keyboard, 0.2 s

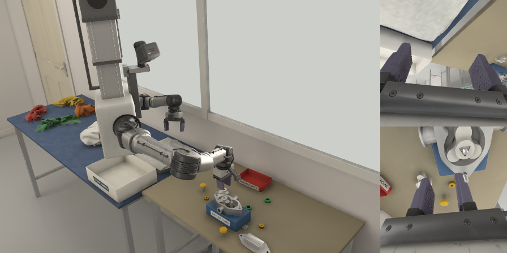R 102 1028 1422, 0 100 0, -73 0 -69, 36. L -153 983 1948, -5 94 -34, 92 -9 -39, 94. Base. Camera 1173, -3 45 89, 100 6 0

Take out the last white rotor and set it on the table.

R> a2 f5 s31
